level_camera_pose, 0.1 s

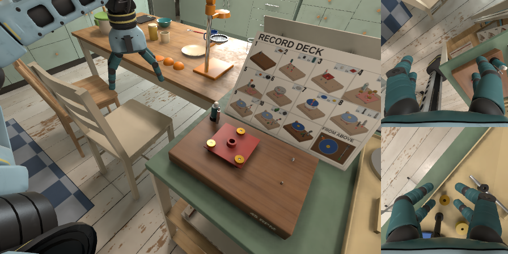R 748 431 -58, 2 94 -34, -100 0 -5, 38, tips 19 -28 131, 19 27 131, -19 26 131, -19 -27 131. L -151 277 460, -1 100 0, 95 1 32, 112, tips 19 66 131, 19 -66 131, -19 -66 131, -19 66 131. Base. Camera 492, 0 72 70, 100 0 0
R687608235502594466400500495038t500500500i500500500m500500500r500500500 L462569365499600500595501532112t500500500i500500500m500500500r500500500 B500500500

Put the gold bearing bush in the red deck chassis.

R687612236502594466400500495038
